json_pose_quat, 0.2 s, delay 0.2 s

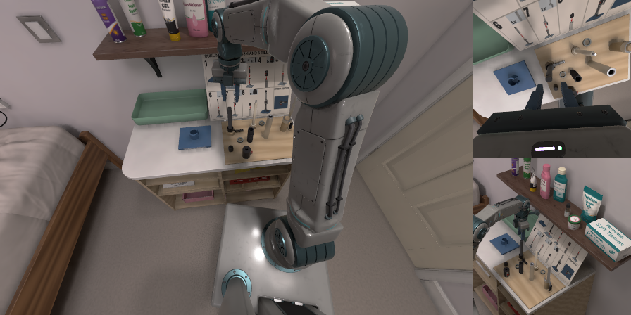R 505 243 911, 0 0 -100, 0 -100 0, 36. Camera -8 159 1304, 53 6 -84, 12 -99 0
{"arm": {"position": [0.505, 0.243, 0.911], "rotation": [0.001, 1.000, -0.001, -0.001], "gripper": 0.036}}

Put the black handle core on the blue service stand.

{"arm": {"position": [0.506, 0.250, 0.910], "rotation": [0.000, 1.000, 0.000, 0.000]}}
